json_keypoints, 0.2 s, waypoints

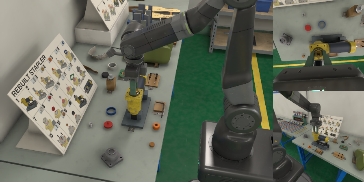R 447 -59 966, 0 0 -100, 0 -100 0, 28. Base. Camera 261 821 1673, 15 -77 -62, -98 -20 1
{"arm": {"points": [447.0, -58.7, 1086.4, 447.0, -34.9, 966.4, 447.0, -82.8, 966.5]}, "base": [0.0, 0.0, 0.000]}

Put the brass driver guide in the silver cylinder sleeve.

{"arm": {"points": [447.1, -58.6, 1086.5, 447.1, -31.9, 966.5, 447.1, -85.7, 966.6]}, "base": [0.0, 0.3, 0.000]}
